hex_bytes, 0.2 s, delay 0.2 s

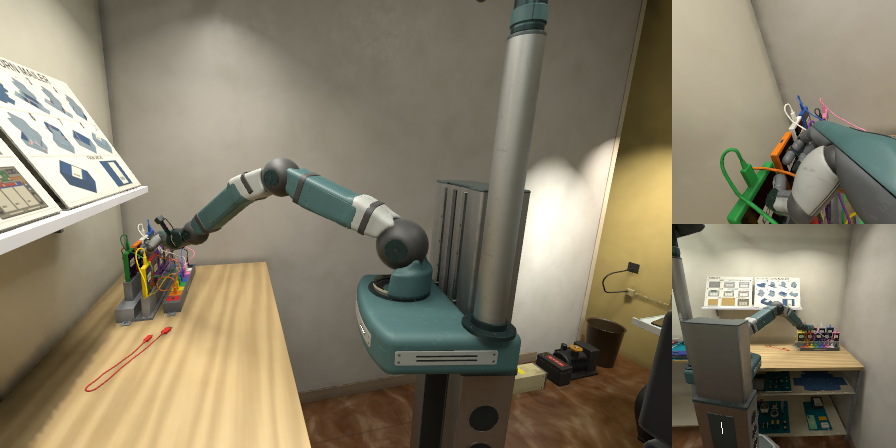R -630 319 1019, -84 50 -23, -30 -7 95, 8, tips 18 30 106, 18 64 107, 6 43 74. Base. Camera 501, 1 20 98, 100 -3 0

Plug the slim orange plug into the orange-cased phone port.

7EF80B803800800800FCC80083D8018017CB7FF800800800800800800
